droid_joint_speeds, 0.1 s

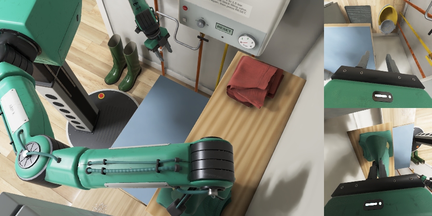R joints 110 44 -90 53 94 -111 -61, 697 -480 1467, -3 1 -100, -94 34 3, 7. L joints 20 37 -48 126 26 -88 28, 466 141 1047, 39 -15 -91, 49 87 7, 50. Torso joints 888. Base. Camera 671 -593 2142, -14 38 -91, 98 20 -6

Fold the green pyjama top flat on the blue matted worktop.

[0.00, 0.00, 0.00, 0.00, 0.00, 0.00, 0.00, 0.93, 0.00, 0.00, 0.00, 0.00, 0.00, 0.00, 0.00, 0.55, 0.000, 0.000, 0.000, 0.00]
